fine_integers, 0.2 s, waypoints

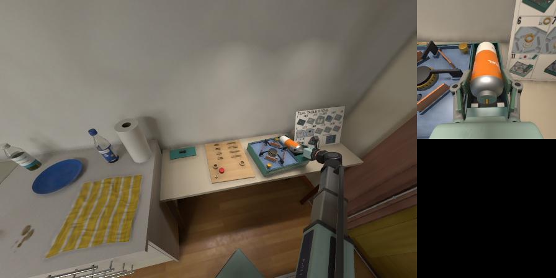R 868 298 103, 40 79 -47, 89 -45 1, 61. Base. Camera 10 230 789, 48 53 -70, 74 -67 0
86769,29831,10288,-19665,-12115,-11912,6135,0,0,0

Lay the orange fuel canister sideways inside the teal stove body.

86757,29758,10056,-19542,-12051,-12015,5154,-17,8,-1
